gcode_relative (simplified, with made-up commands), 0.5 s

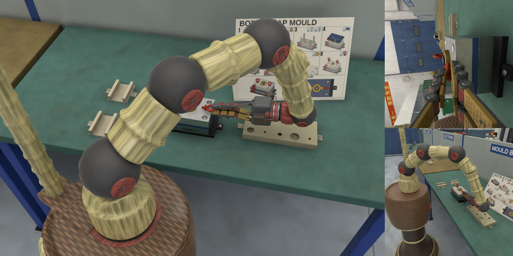R 522 41 958, -37 92 -15, 5 -14 -99, 7. Base. Camera -203 -402 1807, 53 40 -75, 59 -81 -2

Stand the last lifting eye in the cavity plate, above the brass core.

G91 G1 X2.1 Y-0.1 Z32.5 A-11.0 B-16.7 C5.2 S0.4
